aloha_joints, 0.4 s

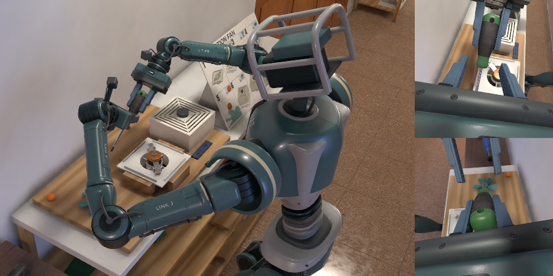R joints 82 20 -69 82 -68 63 -49, 498 85 264, -7 81 -58, 97 18 14, 31. L joints 67 57 -48 105 -69 67 -42, 486 145 276, 22 -79 -57, -97 -17 -15, 56. Torso joints 417. Base. Camera -382 1054 1220, 42 -65 -63, -81 -58 6
[1.165, 0.987, -0.836, 1.837, -1.206, 1.164, -0.730, 0.51, 1.437, 0.355, -1.200, 1.429, -1.178, 1.094, -0.859, 0.28, 0.417, 0.000, 0.000, 0.000]

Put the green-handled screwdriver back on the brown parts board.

[1.146, 0.925, -0.877, 1.840, -1.282, 1.105, -0.700, 0.51, 1.436, 0.350, -1.198, 1.420, -1.172, 1.101, -0.872, 0.23, 0.417, 0.000, 0.000, 0.000]
